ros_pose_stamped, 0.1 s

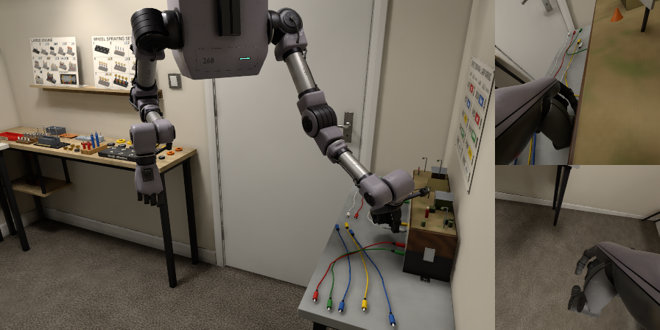R 89 -282 137, -49 -4 -87, 87 1 -49, 10, tips 15 29 108, 22 64 109, 5 44 74, -11 40 66, -27 38 60. L 442 408 32, 18 15 -97, 95 -29 14, 0, tips 14 -37 108, 21 -51 110, 5 -45 64, -12 -43 57, -28 -40 51. Base. Camera 1173 -399 646, -86 36 -35, 39 92 -3
right_pose: {position: {x: 0.0889, y: -0.2819, z: 0.1367}, orientation: {x: -0.677, y: -0.691, z: 0.190, w: 0.166}}
right_gripper: {position: 0.0099}
right_thumb: {thumb_x: 0.0154, thumb_y: 0.0288, thumb_z: 0.1082}
right_index: {index_x: 0.0224, index_y: 0.0639, index_z: 0.1095}
right_middle: {middle_x: 0.0050, middle_y: 0.0436, middle_z: 0.0740}
right_ring: {ring_x: -0.0113, ring_y: 0.0404, ring_z: 0.0664}
right_little: {little_x: -0.0271, little_y: 0.0378, little_z: 0.0600}
left_pose: {position: {x: 0.4421, y: 0.4077, z: 0.0319}, orientation: {x: -0.794, y: -0.597, z: -0.119, w: 0.004}}
left_gripper: {position: 0.0000}
left_thumb: {thumb_x: 0.0137, thumb_y: -0.0372, thumb_z: 0.1081}
left_index: {index_x: 0.0212, index_y: -0.0512, index_z: 0.1101}
left_middle: {middle_x: 0.0050, middle_y: -0.0450, middle_z: 0.0637}
left_ring: {ring_x: -0.0118, ring_y: -0.0428, ring_z: 0.0567}
left_little: {little_x: -0.0276, little_y: -0.0396, little_z: 0.0514}
base: {forward: 0.0000, left: 0.0000, turn_left: 0.000}

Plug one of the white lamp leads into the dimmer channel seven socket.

right_pose: {position: {x: 0.0895, y: -0.2814, z: 0.1366}, orientation: {x: -0.677, y: -0.691, z: 0.189, w: 0.166}}
right_gripper: {position: 0.0100}
right_thumb: {thumb_x: 0.0149, thumb_y: 0.0292, thumb_z: 0.1080}
right_index: {index_x: 0.0223, index_y: 0.0640, index_z: 0.1094}
right_middle: {middle_x: 0.0050, middle_y: 0.0436, middle_z: 0.0738}
right_ring: {ring_x: -0.0113, ring_y: 0.0404, ring_z: 0.0667}
right_little: {little_x: -0.0271, little_y: 0.0378, little_z: 0.0602}
left_pose: {position: {x: 0.4463, y: 0.4105, z: 0.0339}, orientation: {x: -0.794, y: -0.597, z: -0.120, w: 0.003}}
left_thumb: {thumb_x: 0.0158, thumb_y: -0.0431, thumb_z: 0.1062}
left_index: {index_x: 0.0212, index_y: -0.0442, index_z: 0.1060}
left_middle: {middle_x: 0.0050, middle_y: -0.0450, middle_z: 0.0639}
left_ring: {ring_x: -0.0118, ring_y: -0.0428, ring_z: 0.0570}
left_little: {little_x: -0.0278, little_y: -0.0394, little_z: 0.0517}
